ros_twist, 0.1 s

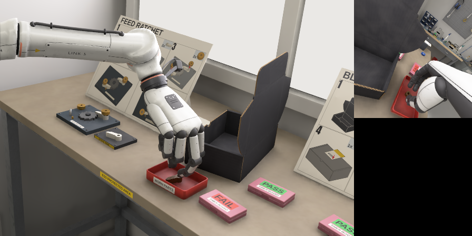R 692 -448 49, 1 -1 -100, -5 -100 1, 22, tips 21 45 176, 34 88 178, 9 88 178, -14 57 94, -30 55 85. Camera -79 -1116 625, 68 61 -41, 69 -72 7

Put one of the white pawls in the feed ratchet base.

twist: {linear: {x: 0.003, y: 0.002, z: 0.116}, angular: {x: 0.00, y: 0.00, z: 0.00}}
gripper: {position: 0.022}
thumb: {thumb_x: 0.000, thumb_y: 0.000, thumb_z: 0.000}
index: {index_x: 0.000, index_y: 0.000, index_z: 0.000}
middle: {middle_x: 0.000, middle_y: 0.000, middle_z: 0.000}
ring: {ring_x: 0.000, ring_y: 0.000, ring_z: 0.000}
little: {little_x: 0.000, little_y: 0.000, little_z: 0.000}
